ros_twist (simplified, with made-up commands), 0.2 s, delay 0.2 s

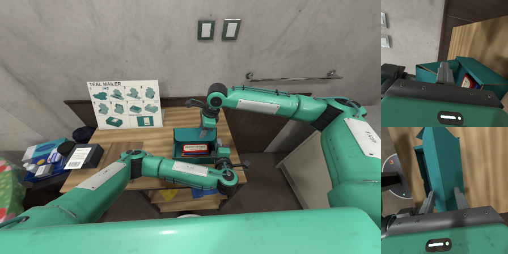R 521 -79 177, 1 21 -98, 100 -3 1, 46. L 488 -163 139, 98 -9 -19, -18 2 -98, 0. Base. Camera 134 -6 647, 67 -4 -74, -5 -100 0

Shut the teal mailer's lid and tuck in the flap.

right_twist: {linear: {x: -0.040, y: -0.002, z: -0.036}, angular: {x: -0.02, y: -0.32, z: 0.01}}
right_gripper: {position: 0.045}
left_twist: {linear: {x: -0.023, y: 0.002, z: -0.037}, angular: {x: 0.00, y: 0.00, z: 0.00}}
left_gripper: {position: 0.000}
cmd_vel: {linear: {x: 0.000, y: 0.000}, angular: {z: 0.00}}
